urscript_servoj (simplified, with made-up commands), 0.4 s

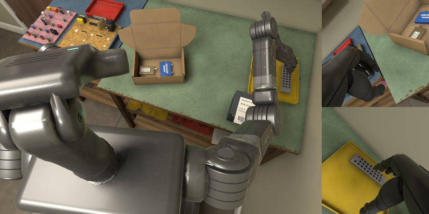R joints 46 31 -16 72 -5 -110 83, 533 -485 872, 0 -2 -100, -5 -100 2, 92, tips 15 -8 124, 21 97 127, 4 101 125, -13 102 121, -27 100 105. L joints 32 58 -31 123 49 -70 27, 450 244 908, 7 -2 -100, -94 34 -7, 30, tips 15 -24 124, 21 -69 125, 4 -69 125, -12 -70 122, -28 -72 110. Torso joints 288. Base. Camera -46 -140 1621, 42 12 -90, 12 -99 -7
right: servoj([0.8085, 0.5368, -0.2812, 1.2603, -0.0912, -1.9225, 1.4405])
right: rq_move(11)
right: set_thumb([0.015, -0.008, 0.124])
right: set_index([0.021, 0.097, 0.127])
right: set_middle([0.004, 0.101, 0.125])
right: set_ring([-0.013, 0.102, 0.121])
right: set_little([-0.027, 0.100, 0.105])
left: servoj([0.5561, 1.0087, -0.5396, 2.1450, 0.8593, -1.2164, 0.4698])
left: rq_move(176)
left: set_thumb([0.015, -0.024, 0.124])
left: set_index([0.021, -0.069, 0.125])
left: set_middle([0.004, -0.069, 0.125])
left: set_ring([-0.012, -0.070, 0.122])
left: set_little([-0.028, -0.072, 0.110])
set_torso([0.288])
set_base([0.000, 0.000, 0.0000])

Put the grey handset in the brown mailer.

right: servoj([0.8771, 0.5936, -0.2461, 1.0422, -0.0914, -1.7858, 1.4258])
right: rq_move(12)
right: set_thumb([0.015, -0.007, 0.125])
right: set_index([0.021, 0.101, 0.125])
right: set_ring([-0.012, 0.102, 0.121])
right: set_little([-0.028, 0.100, 0.104])
left: servoj([0.5569, 1.0095, -0.5387, 2.1448, 0.8610, -1.2164, 0.4693])
set_base([0.000, 0.000, 0.0001])
